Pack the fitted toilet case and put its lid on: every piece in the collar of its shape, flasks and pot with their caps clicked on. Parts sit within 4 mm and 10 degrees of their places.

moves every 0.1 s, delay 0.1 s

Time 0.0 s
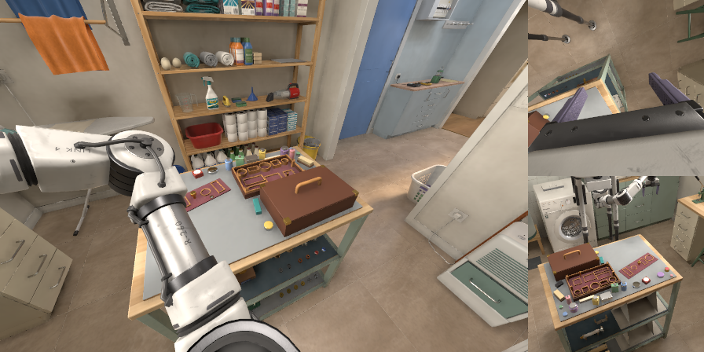C538 R390569252500600500403500476110e447543314

hold
B504498502
B514492508
B528485517
B541478524
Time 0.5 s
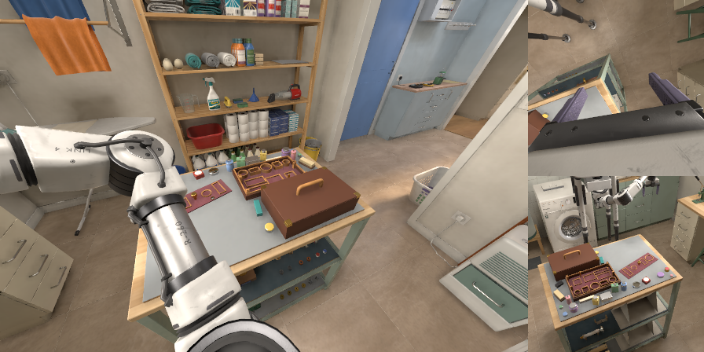C538 R390570252500600500403500476110e447543314

B550473529
B554470532
B554471532
B549474529
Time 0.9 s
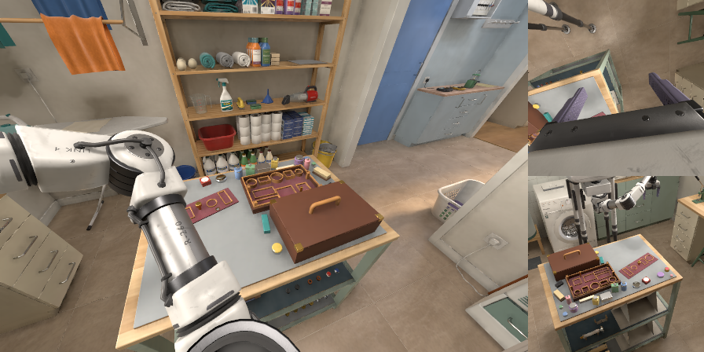C538 R390569252500600500403500476110e447543311

B540478524
B527485517
B513493508
hold
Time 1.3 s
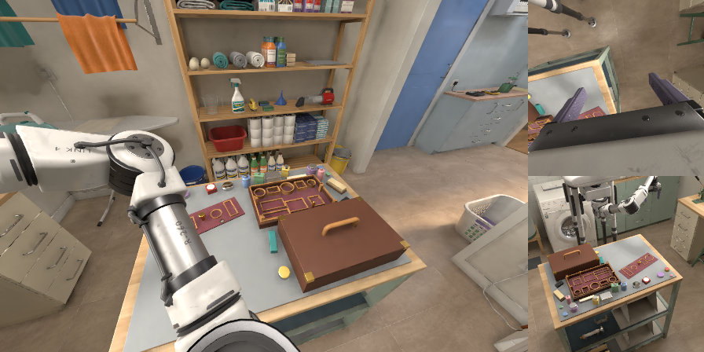C539 R390569252500600500403500476110e447543313

hold
hold
hold
hold
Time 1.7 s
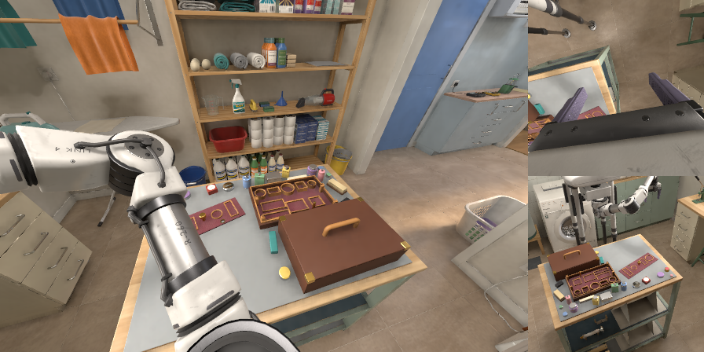C538 R390569252500600500403500476110e447543314

hold
R502495510
R503491522
R505491538500501500500
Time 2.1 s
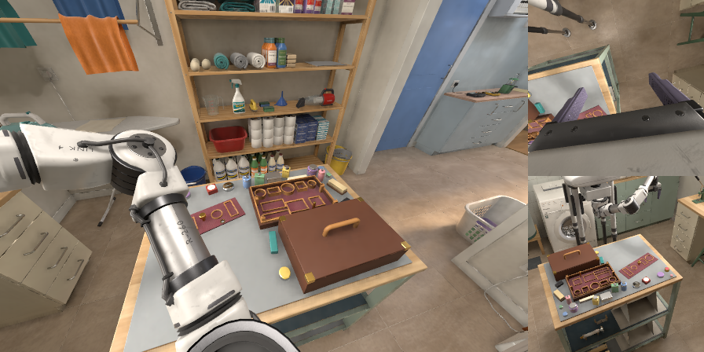C538 R390568254500600500403500476110e447543314

R507493549500502500500
R509495556e539497519
R509496558500501500485e540496517
R509496559501501500500e537499515
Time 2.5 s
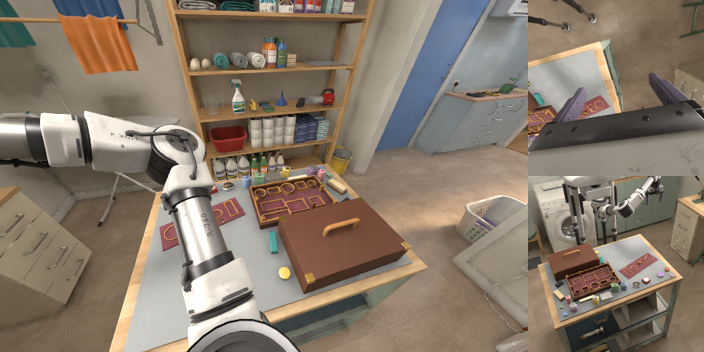C538 R393565274500600500403500477110e459544321

R508498559500502500469e536496511
R509499560e534496509
R509499559501502500477
R509499559
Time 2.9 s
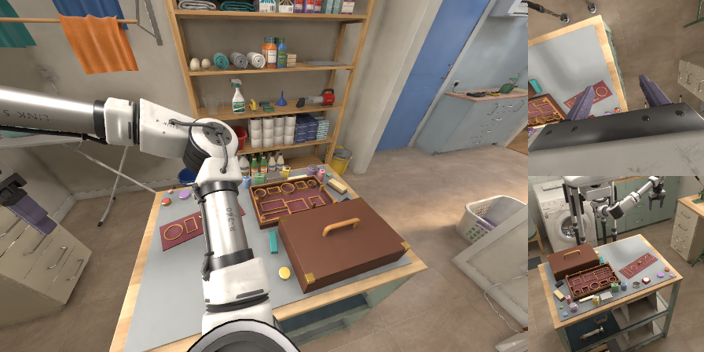C538 R397565298500600499402500479072e474542326

R508500559e524497503
R508500559500502500500e522494501
R509500559e516498502
R508502559
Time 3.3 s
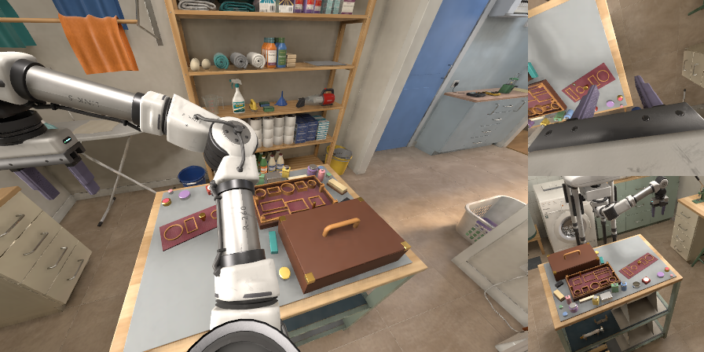C538 R401564322500600499402500482064e483542328

R508506559501501500500
R508509559501502500500
R508512558501502500500
R508517557501502500500
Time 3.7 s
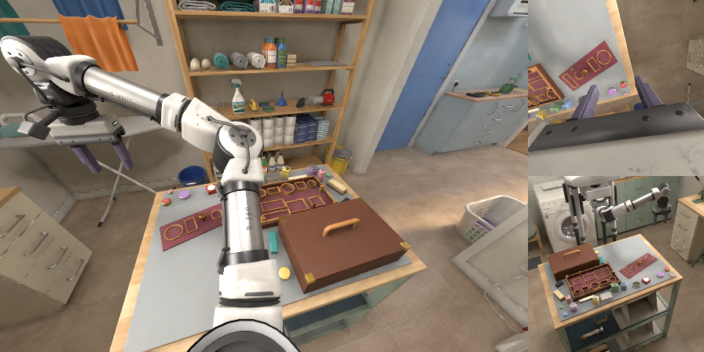C538 R405567346500600499401500484064e486545330

R507521555
R507527553501501501500
R506532550501501501500
R506538545501502500500
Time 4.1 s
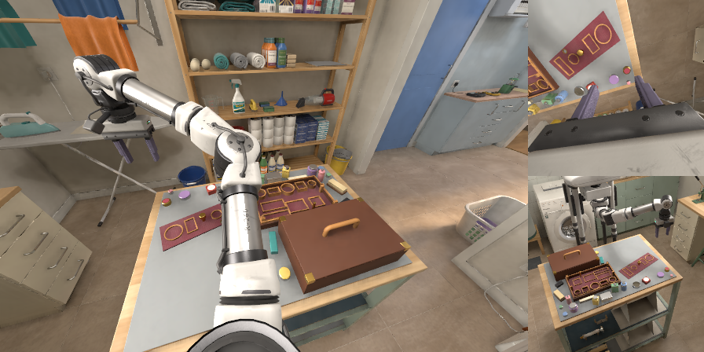C538 R409577368500600500401500485064e485550332

R504543540500502500500
R503549534
R503552529501501500500
R502555522501502500500
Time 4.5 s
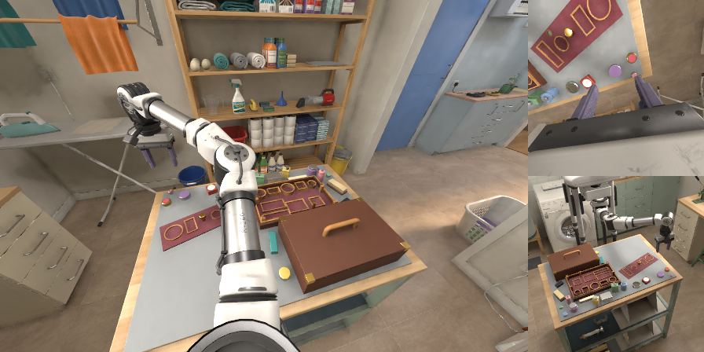C538 R412595384500600499401500487064e483559334

R501557517
R501557512
R500553507501501501500
R500542503
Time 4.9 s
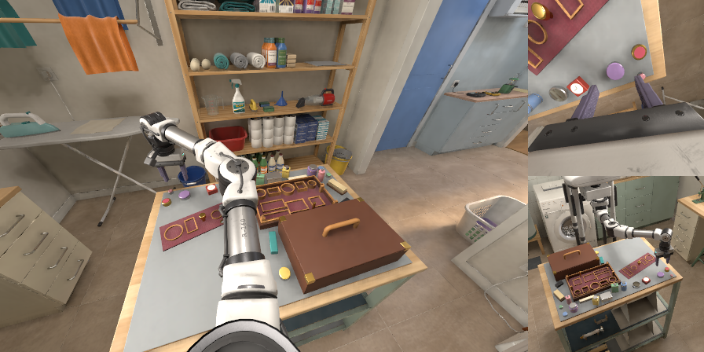C538 R413618391500600500401500489064e483570336

R500529501500501500500
R500515501
hold
hold
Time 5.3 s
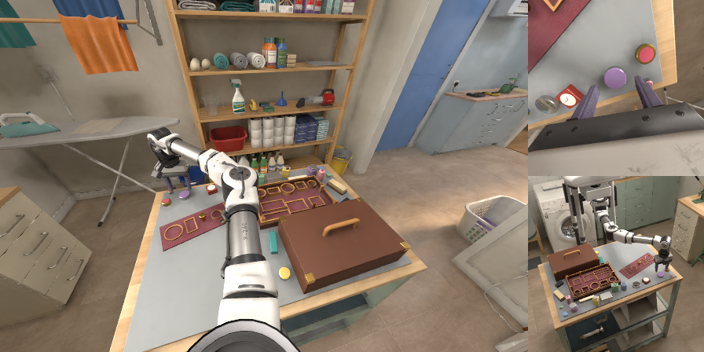C538 R413628391500600500400500490064e484576337

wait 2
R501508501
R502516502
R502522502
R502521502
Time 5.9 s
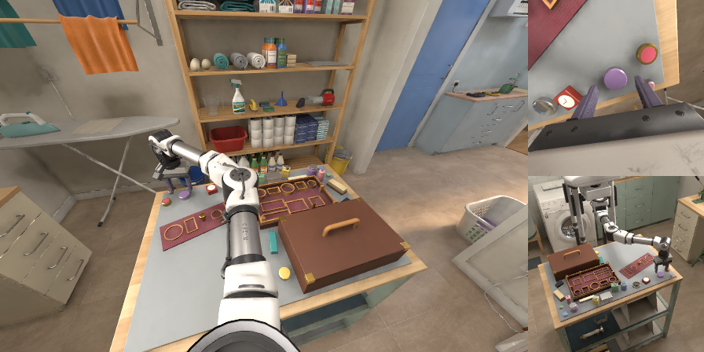C538 R413631392500600500400500490064e484578337

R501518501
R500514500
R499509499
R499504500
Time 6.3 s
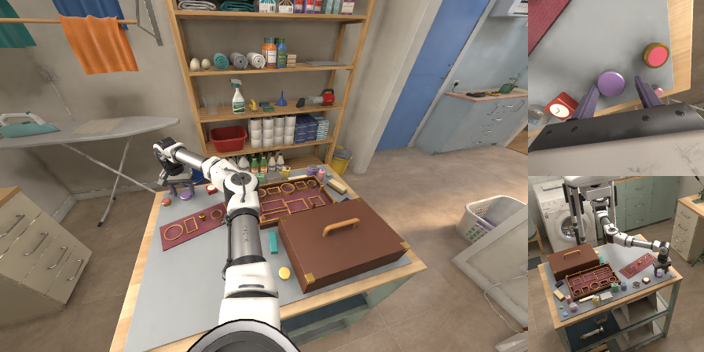C538 R413638392500600500400500490064e485581337

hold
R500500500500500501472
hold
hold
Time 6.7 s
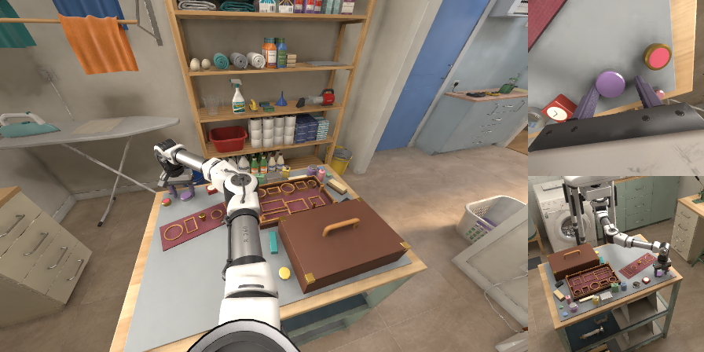C538 R413639392500600500400500490064e485582337

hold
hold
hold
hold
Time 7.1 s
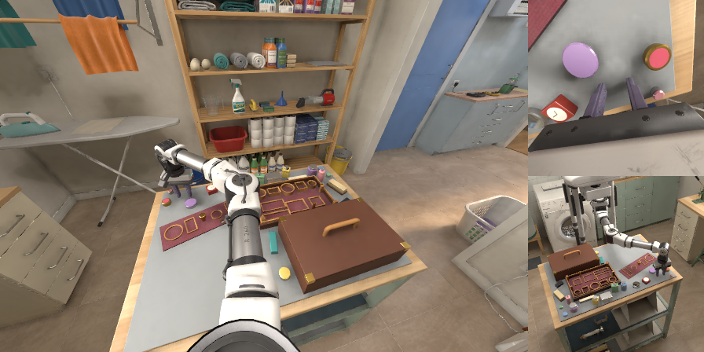C538 R413639392500600500400500490036e485582337

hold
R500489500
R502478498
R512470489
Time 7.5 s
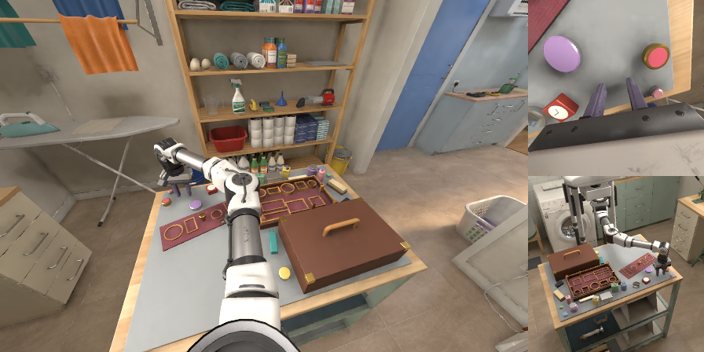C538 R413637392499600500400499490036e485581337

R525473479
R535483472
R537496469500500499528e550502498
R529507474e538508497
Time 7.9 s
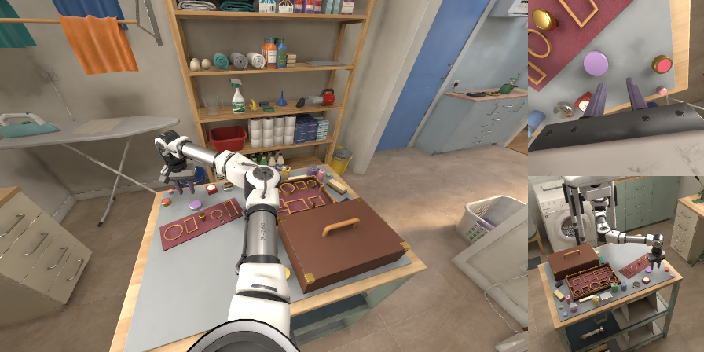C538 R423628383499600501400499490036e498577337

R518511483
R509509492
R503503497499500500500
hold
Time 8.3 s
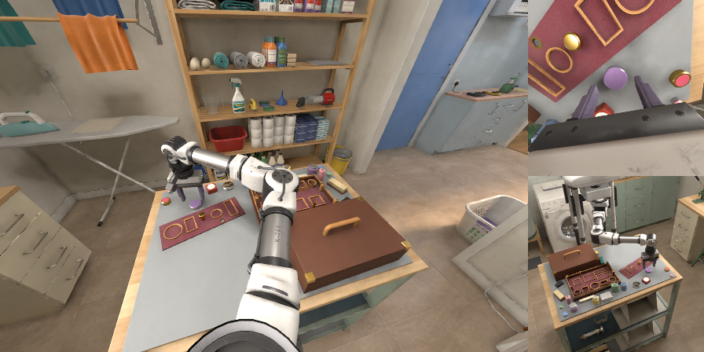C538 R430630377500600501400500490064e510578336

hold
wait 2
R500510500
R501519500
R501523500
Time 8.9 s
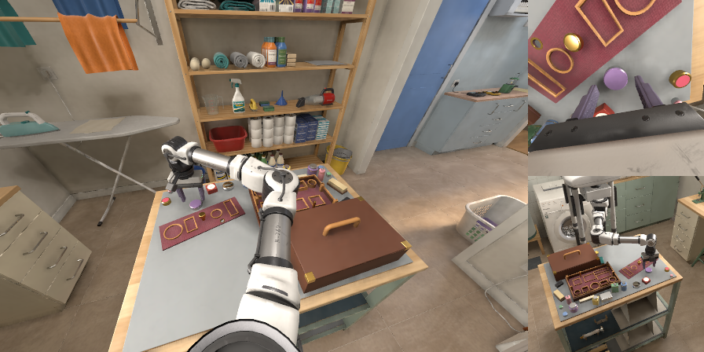C538 R430631377500600500400500490064e510579336

R500519500
R500511500
R500504500
hold
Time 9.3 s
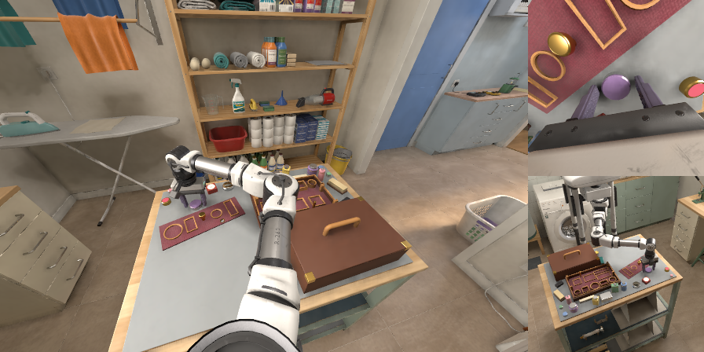C538 R430638377500600500400500490064e510582336

R500500500500500500472
hold
hold
hold
hold
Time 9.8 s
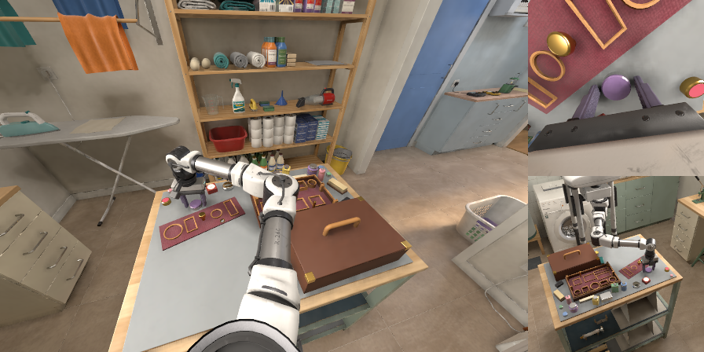C538 R430639377500600500400500490055e510582336

hold
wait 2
R500490500500502500500
R501478501500504500500
R504464503500508500500
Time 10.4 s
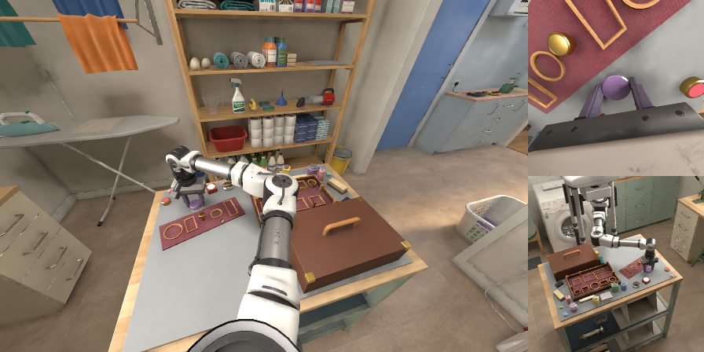C538 R430638377500600500400500491047e510582336

R509456506500512500500
R517453512500515500500
R525457518500515500500
R533467524500515500500
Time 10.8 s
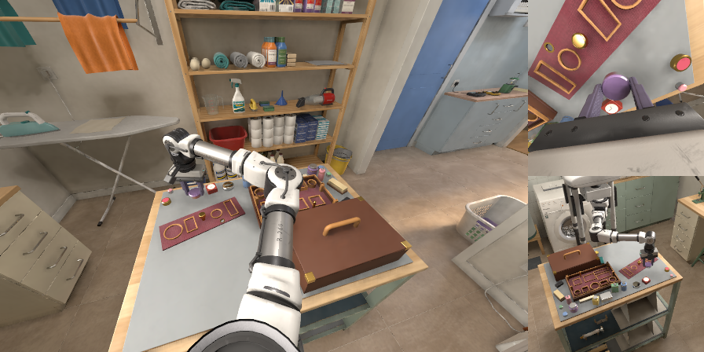C538 R434621380500600500400500506047e512573335

R538477528500515500500
R542487531500515500500
R544493533500515500500
R545499533500515500500
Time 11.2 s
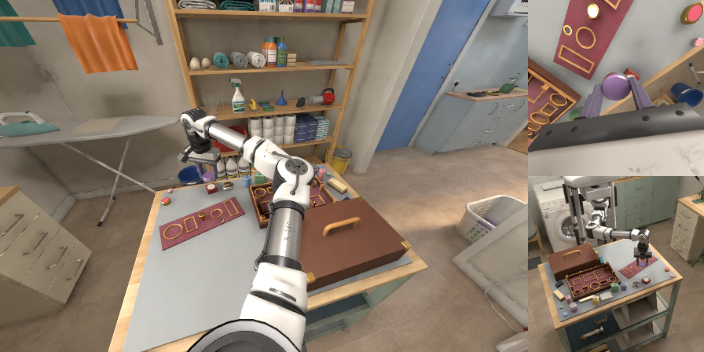C538 R449610390500600500404500527047e517568333

R544501533500515500500
R542504531500515500500
R539506529500514499500
R529509522500511499500
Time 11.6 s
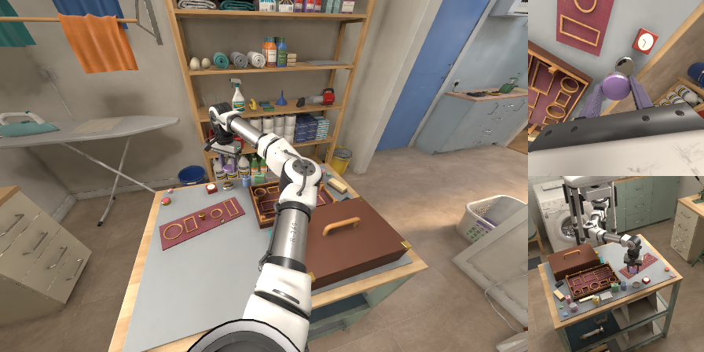C538 R467611403499600500412500547047e521568332

R518509514501507500500
R508507506501503500500
hold
hold
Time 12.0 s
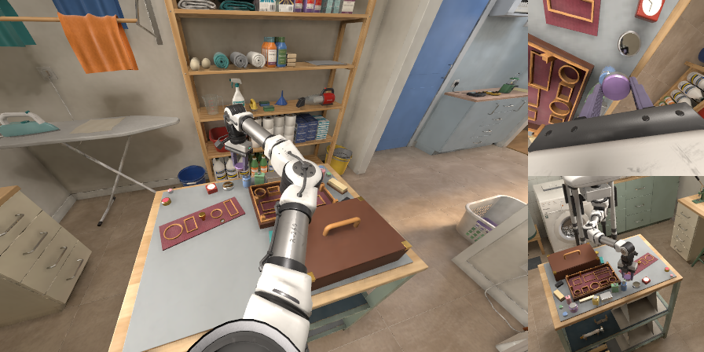C538 R476614409500600500418500557047e521569332

hold
hold
hold
B500498500
B500494500
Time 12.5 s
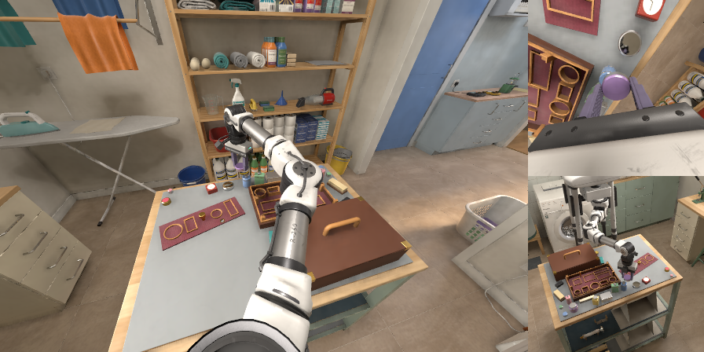C538 R476614409500600500418500557047e521569332

B500489500
B500484500
B500479500
B500475500
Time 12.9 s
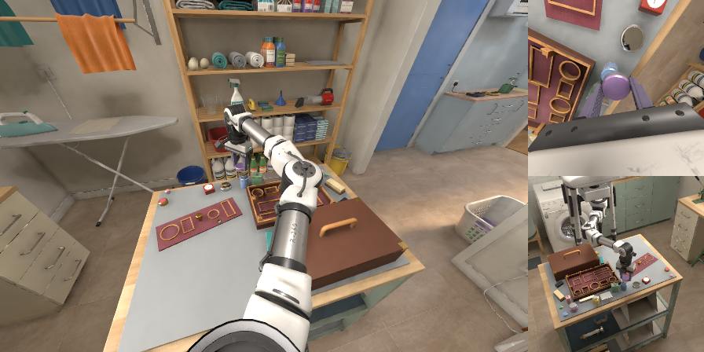C538 R476614409500600500418500557047e521569332

B500471500
B500467500
B500463500
B500461500
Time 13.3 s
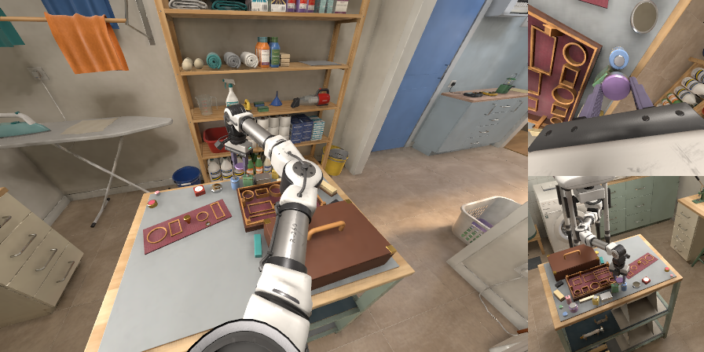C538 R476614409500600500418500557047e522569333

B500459500
B500457500
B501455500
B501453500
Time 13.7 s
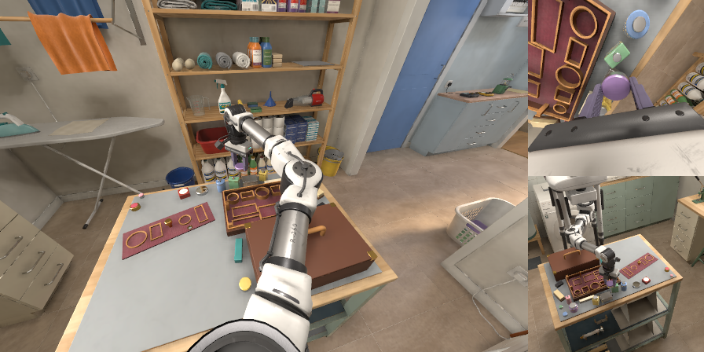C538 R476614409500600500418500557047e522569333

B501453500
B500453501
B500454501
B500455500
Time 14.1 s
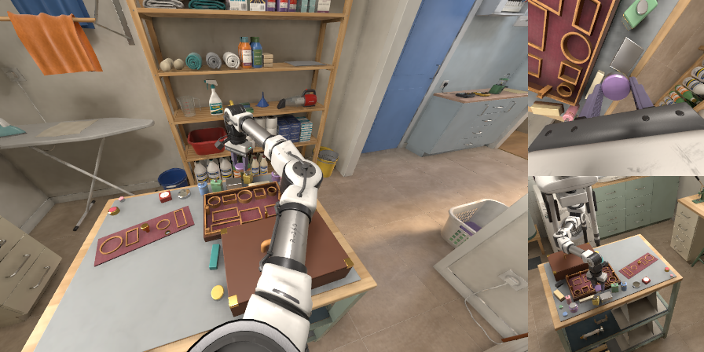C538 R475614409500600500418500557047e521569332

B500457500
B500458500
B500461500
B501464500
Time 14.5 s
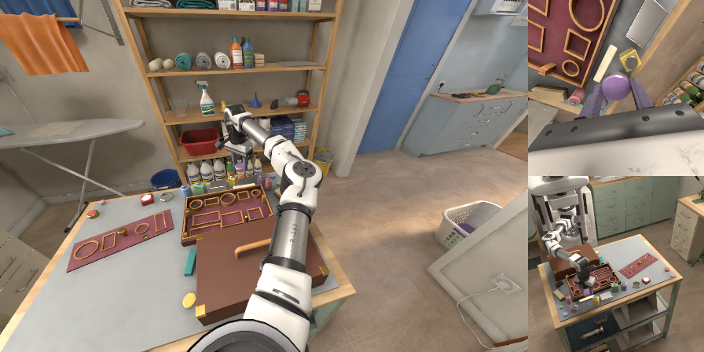C538 R475614409500600500418500557047e521569332

B501467500
B500471500
B500475500
B500479500
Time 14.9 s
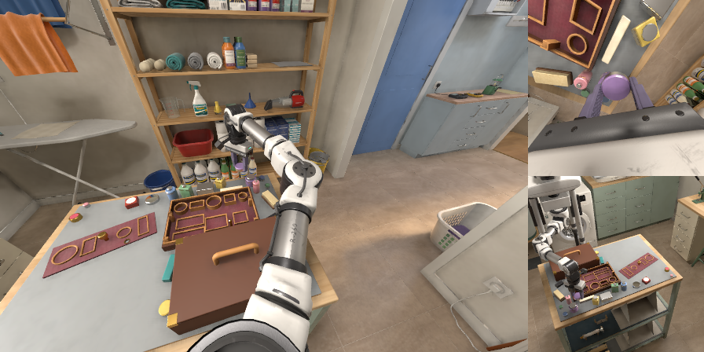C538 R475614409500600500418500557047e521569332

B500483500
B500488500
B500493500
hold
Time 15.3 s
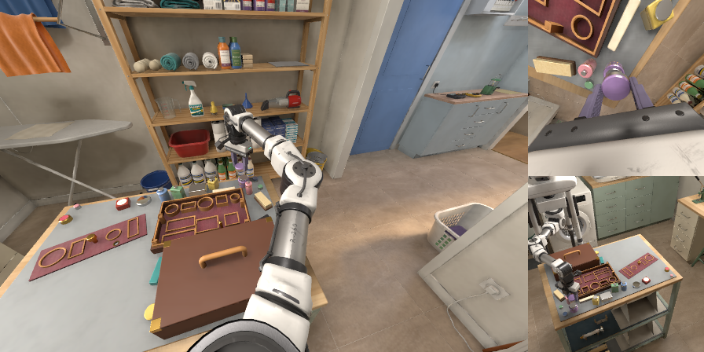C538 R475614409500600500418500557047e521569332

hold
hold
hold
hold
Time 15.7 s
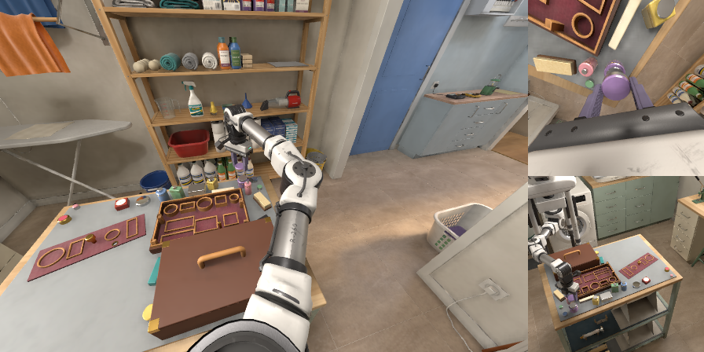C538 R475614409500600500418500557047e521569332

R502509501
R504518501
R504523501
R502520501
R501512500
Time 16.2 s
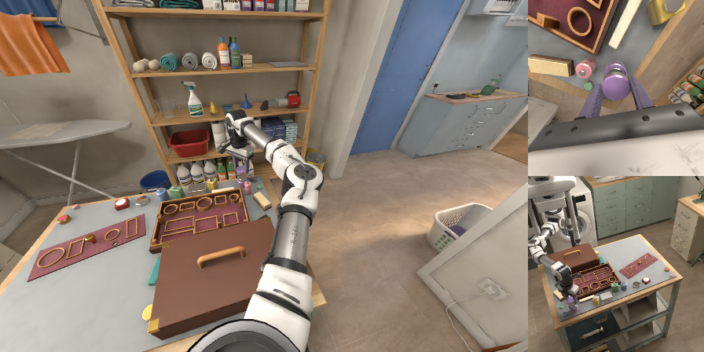C538 R477620410500600500418500557047e523572332

R500504500
hold
hold
R500501500
R500503500
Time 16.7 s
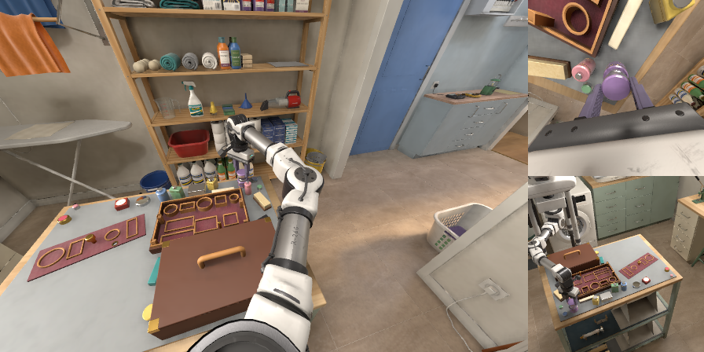C538 R477623410500600500418500557047e523573332

R500506500
R501506500
R501506500
R500506499
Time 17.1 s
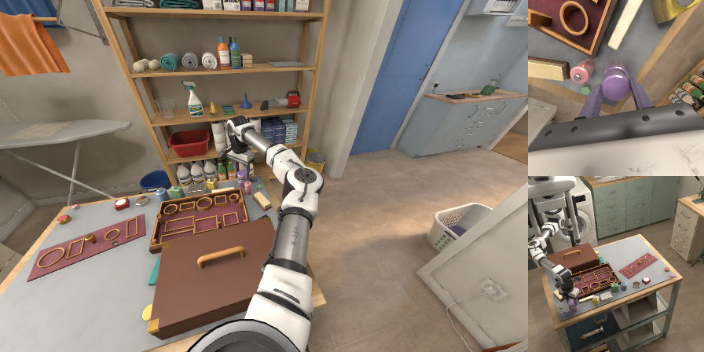C538 R477625410500600500418500557047e523574332

R500506499
R500506500
R500506501
R500506500
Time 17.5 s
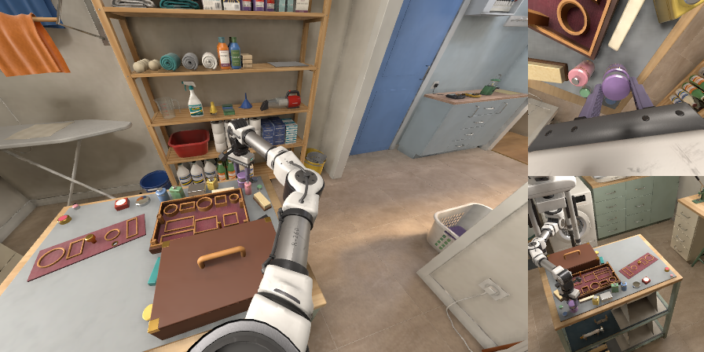C538 R477627409500600500418500557047e524576332

R500506500
R500506500
R500506500
R500508500
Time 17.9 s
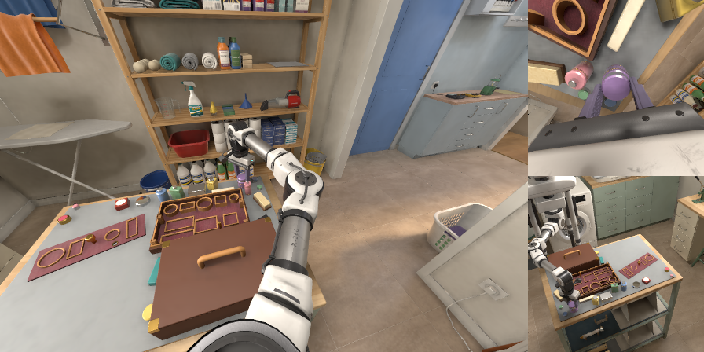C538 R477629410500600500418500557047e524577333

R500509500
R500501501500500500500
R500500500
hold
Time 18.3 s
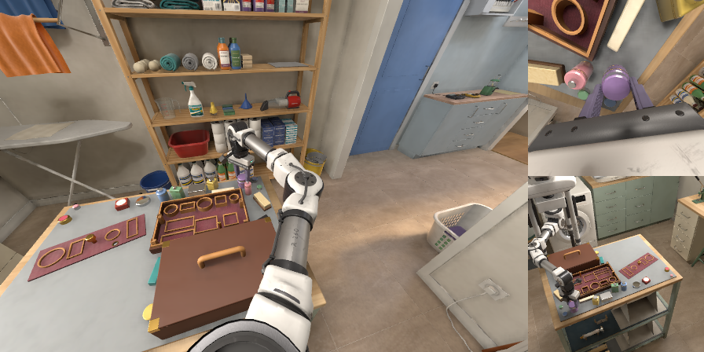C538 R477630410500600501418500557047e524577333

hold
hold
hold
R500490500499501500500
R499479498499503500500
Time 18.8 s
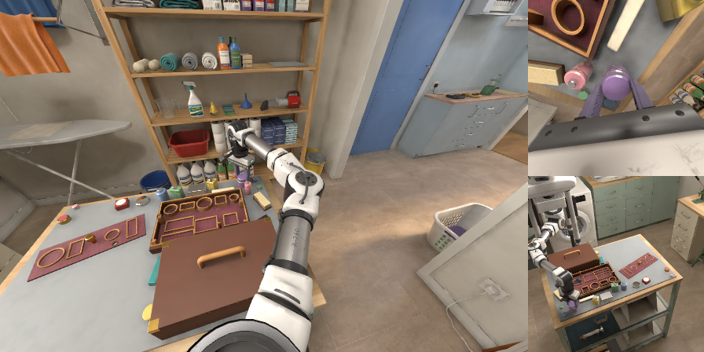C538 R477629410500600501418500557047e524577332

R493466493500508500500
R485461485500514500500
R474465475500517500500
R467476467499518500500
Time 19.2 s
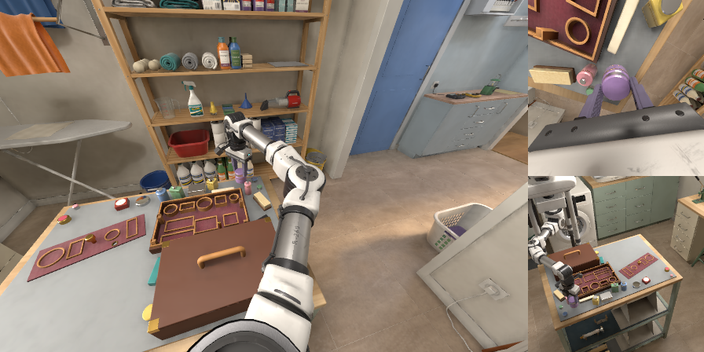C538 R474618407500600500424500565047e524571332

R462487463499518500500
R460494461499519500500
R459499460499519500500
R461502461499519500500
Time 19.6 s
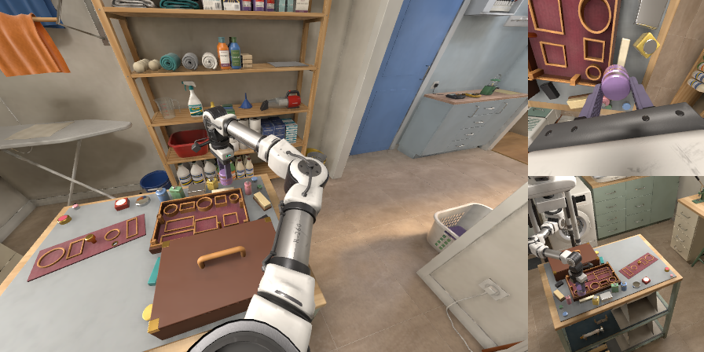C538 R459611393500600500444500583047e524567331

R463506463499518500500
R467511467499516500500
R476514477500513500500
R487515487500509501500
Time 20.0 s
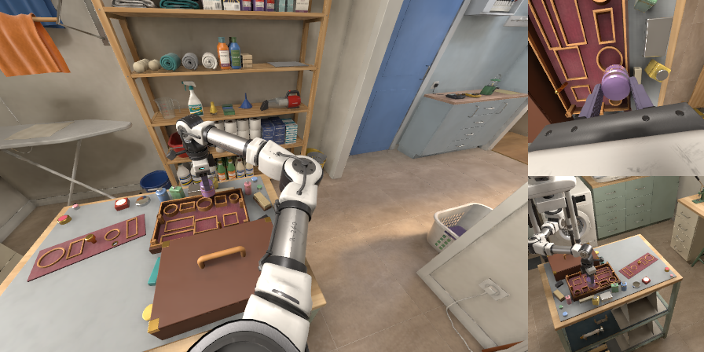C538 R444614378501600499466501594047e520567332

R494510494
R498504498
hold
hold
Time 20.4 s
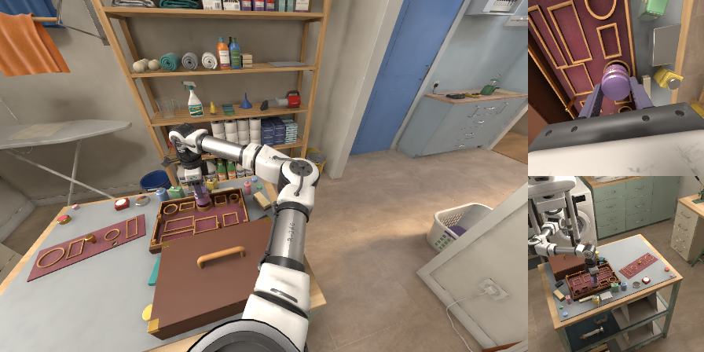C538 R440618375500600500473500596047e520569333

hold
R501501500
R500503501
R500505501
R500505501
R500505501500501500500
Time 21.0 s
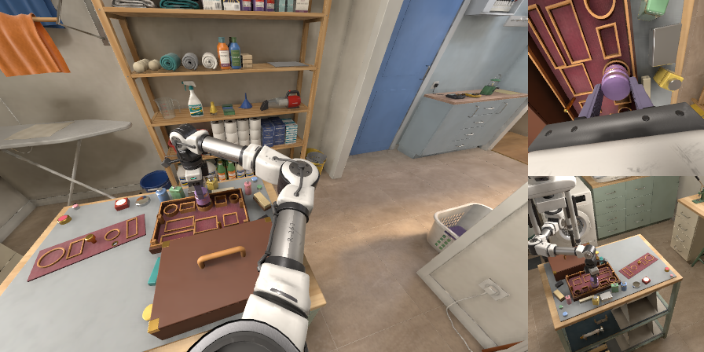C538 R440619375500600499473501596047e520569333

R500505501
R500506501
R500506500
R500505500
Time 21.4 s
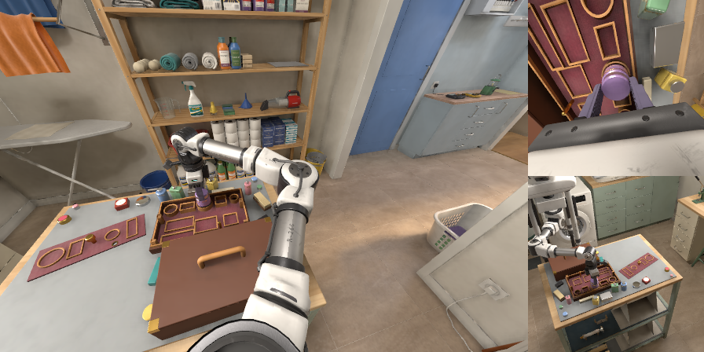C538 R440622375500600499474501597047e520570333

R500505500
R500506500
R500506500
R500506500
